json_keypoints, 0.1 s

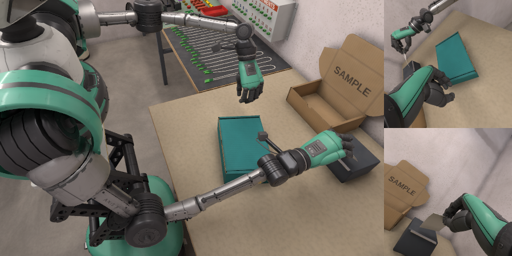R 673 -306 176, 83 -1 -56, 56 0 83, 0, tips 15 40 124, 21 51 125, 4 54 124, -12 49 122, -27 50 109. L 548 5 140, 2 18 -98, 8 98 18, 15, tips 15 -31 125, 21 -62 125, 4 -61 126, -13 -62 122, -27 -64 109. Base. Camera 189 -517 693, 20 62 -76, 94 -34 -4
{"right": {"points": [573.8, -304.3, 242.9, 667.5, -305.7, 167.3, 678.7, -305.7, 183.8], "thumb": [15.1, 40.3, 123.6], "index": [21.0, 51.0, 124.9], "middle": [4.1, 54.2, 124.4], "ring": [-11.9, 49.4, 121.6], "little": [-27.2, 49.7, 109.5]}, "left": {"points": [545.1, -16.6, 258.3, 548.9, 22.1, 143.4, 546.1, -12.3, 137.1], "thumb": [15.4, -31.4, 124.7], "index": [20.8, -61.6, 125.4], "middle": [4.4, -61.5, 125.6], "ring": [-12.8, -62.1, 121.9], "little": [-27.4, -64.4, 109.1]}, "base": [0.0, 0.0, 0.000]}

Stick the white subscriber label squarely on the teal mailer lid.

{"right": {"points": [574.0, -303.8, 242.6, 667.6, -305.2, 166.9, 679.0, -305.3, 183.7], "thumb": [15.9, 44.6, 122.3], "index": [20.6, 46.5, 123.0], "middle": [4.2, 53.0, 124.2], "ring": [-11.9, 49.0, 121.1], "little": [-27.1, 49.6, 109.5]}, "left": {"points": [545.0, -16.6, 258.3, 548.9, 22.0, 143.4, 546.1, -12.3, 137.1], "thumb": [15.5, -31.4, 124.7], "middle": [4.4, -61.4, 125.6], "ring": [-12.9, -62.0, 121.9], "little": [-27.3, -64.7, 109.1]}, "base": [-0.1, -0.1, 0.000]}
